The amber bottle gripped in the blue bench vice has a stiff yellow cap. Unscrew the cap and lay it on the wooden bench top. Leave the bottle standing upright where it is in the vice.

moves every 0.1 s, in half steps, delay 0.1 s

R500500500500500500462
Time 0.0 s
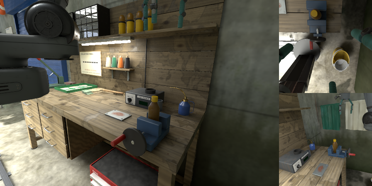C515 R514473369504600505599496513128e457411351

R502512508500504500500
R504528521500510500500
R504548535499518502500
R506566548499524502500
R507576554499530502500
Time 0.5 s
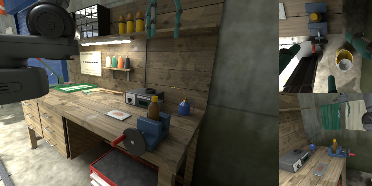C515 R515483376503600505600497501096e458412355

R507578554499536502500
R506580551499538502500
R507582549499538502500
R507584546500538500500
R504584543500538500500
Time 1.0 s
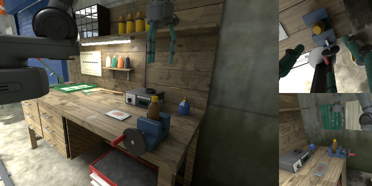C515 R517502388501600502596500471090e463414365

R503586537500538500500
R505588534500538500500
R506584525500536500500
R504574517498532499500
R501558510498526499500
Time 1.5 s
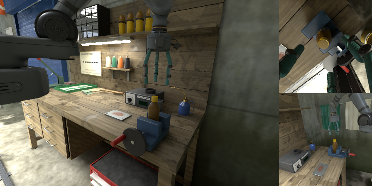C515 R519527397500600501578500438090e473422377

R500542504500520500500
R500526500500512500500
R501510498
hold
hold
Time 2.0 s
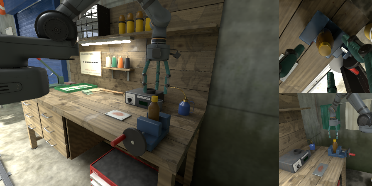C515 R519533397500600500572500430090e475425379

R500502500500500500460
R499522502500500500460
R496542502500500500460
R496546502500500500460
R499538502500500500460
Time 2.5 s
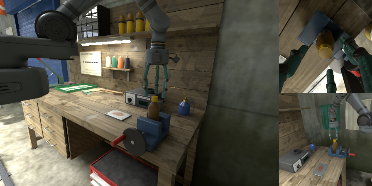C515 R518540398500600500572500430068e478428381

R500520500501500498460
R498506499501500498460
R498500499500500500460
R500500500500500500460
hold
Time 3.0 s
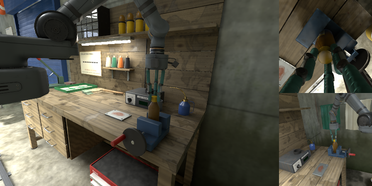C515 R518543398500600500572500430031e479429381

hold
R507504511
R513510520
R515512521500496500500
R517512522504488498500
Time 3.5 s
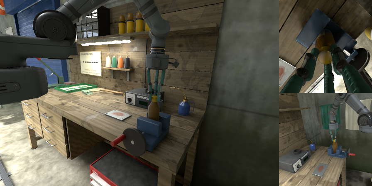C515 R518543398499600499572500430030e481430383

R517512522504470498500
R517512522502448497500
R516512524504424498500
R516512524504404498500
R516512524504394498500
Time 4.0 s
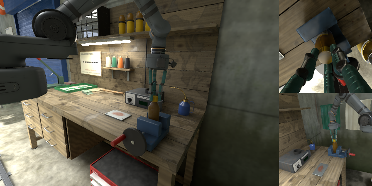C515 R518543398498600499594501466030e481430382

R516512524504392498500
R515512521504390498500
R513512520506390499500
R512512519506390499500e508502486
R512512519504390498500e507502488
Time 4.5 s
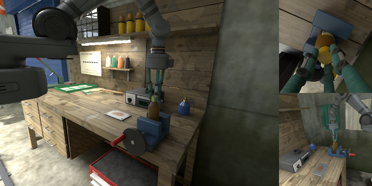C515 R518542398499600499581502559030e482430380

R511512516504390498500
R509512515503390499500
R508512514503390499500
R507510511503390499500
R507510511503390499500
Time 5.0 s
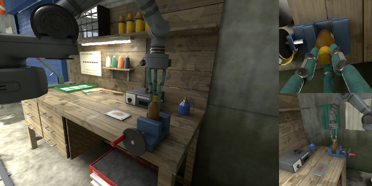C515 R518542398500600499485501599030e483430377

R505510510503392499500
R505510508503392499500
R503510507503390499500
R501510506500392500500
R502510504500390500500
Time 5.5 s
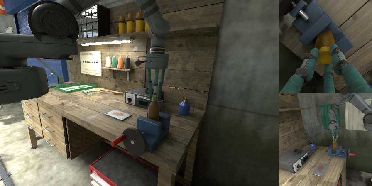C515 R518542398500600500414500551030e483430375

R501510503500390500500
R500508500500392500500
R500508500500392500500
R500508500500392500500
R499510502500392500500
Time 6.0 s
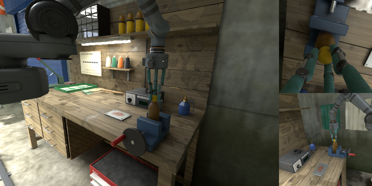C515 R518542397500600500411500455030e483430373

R499510502498392499500
R501510503498392499500
R500508500500396500500
R500498500500420500500
R500486500500448500500
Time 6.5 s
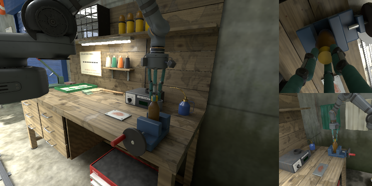C515 R518542397500600501485501401030e483431371

R499470502498474499500
R499462502
R500474500
hold
hold
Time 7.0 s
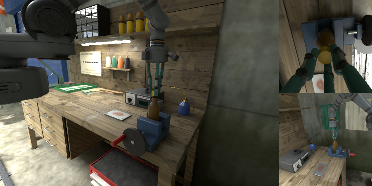C515 R518535398501600500501500400030e480428369

hold
R478498510
R453496518
R426496529
R407498537
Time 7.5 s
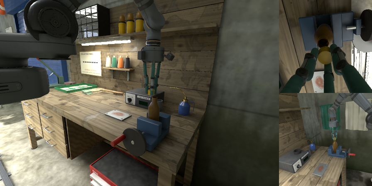C515 R509535401501600500501500400030e475425371

R400510540e452488520
R403528539501500503500
R415552532
R428572526
R445590520
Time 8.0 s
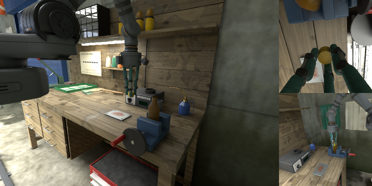C515 R487543410500600500501500400030e466424378

R462598516
R475604510
R483606504
R492600502
R496588502
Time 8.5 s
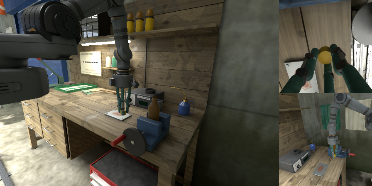C515 R479570413500600499501499400030e469439395

R497574501
R500558500
R501542498
R501530498
R500520500
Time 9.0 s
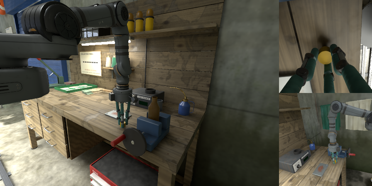C515 R479587413500600500501500400030e473455403

R500512500
hold
hold
R502508501500500500530
hold
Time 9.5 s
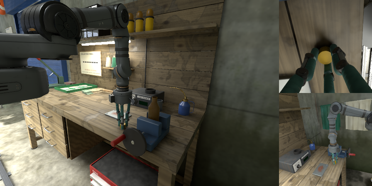C515 R478588413500600500501500400030e473457404

hold
hold
hold
hold
hold
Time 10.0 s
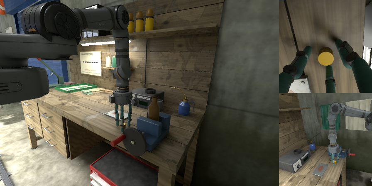C515 R479589413500600500501500400060e473458404

hold
R499490502
R500474500
R500454500e487462468
R500432500
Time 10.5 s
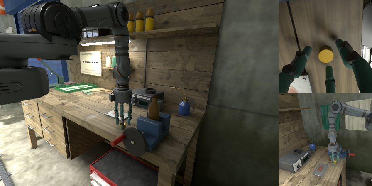C515 R479584413500600500501500400060e472453401

R500416500
R500414500
R501416503
R500416500
R500422500
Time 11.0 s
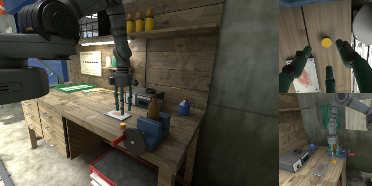C515 R479563414500600501501501400060e468438393

R500436500
R499458502
R500482500
hold
hold
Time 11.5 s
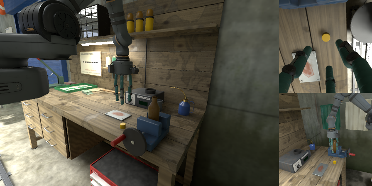C515 R478551413500600500501500400060e464428385

hold
hold
hold
hold
hold
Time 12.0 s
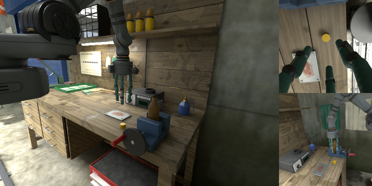C515 R478551413500600500501500400060e464429385

hold
hold
hold
hold
hold
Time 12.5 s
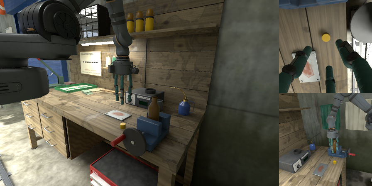C515 R478551413500600500501500400060e464429385

done
